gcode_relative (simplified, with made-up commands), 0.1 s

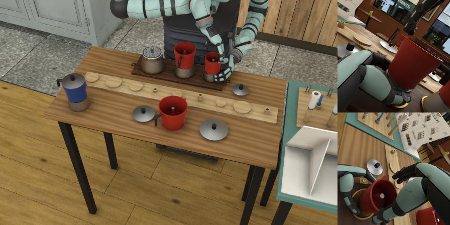R 375 129 926, 0 -1 -100, 63 78 -1, 75, tips 13 -5 105, 18 83 105, 3 83 106. L 374 132 837, 54 -81 -20, -83 -56 0, 52, tips 13 -8 104, 18 -71 105, 3 -74 105. Base. Camera 1501 291 1788, -66 -20 -73, -28 96 -1

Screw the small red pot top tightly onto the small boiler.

T1 G91 G1 X0.6 Y-0.3 Z-0.2 A-0.1 B-0.1 C11.0 S75.7
T2 G91 G1 X0.0 Y0.0 Z0.0 A0.0 B0.0 C0.0 S37.6
